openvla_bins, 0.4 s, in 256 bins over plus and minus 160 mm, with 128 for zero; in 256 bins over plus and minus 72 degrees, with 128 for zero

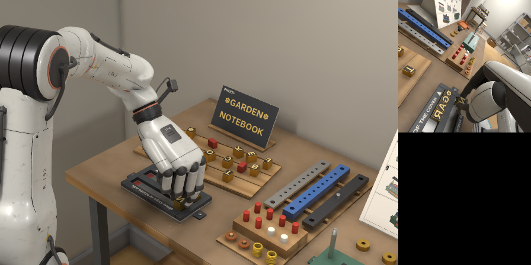R -39 143 1356, -2 86 50, 73 36 -58, 5, tips 22 47 176, 23 82 178, 9 64 89, -14 61 80, -31 60 72. Base. Camera 870, 3 -86 -52

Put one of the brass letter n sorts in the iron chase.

128 130 130 128 128 128 0 128 128 128 128 128 128 128 128 128 128 128 128 128 128 128 128 128 128
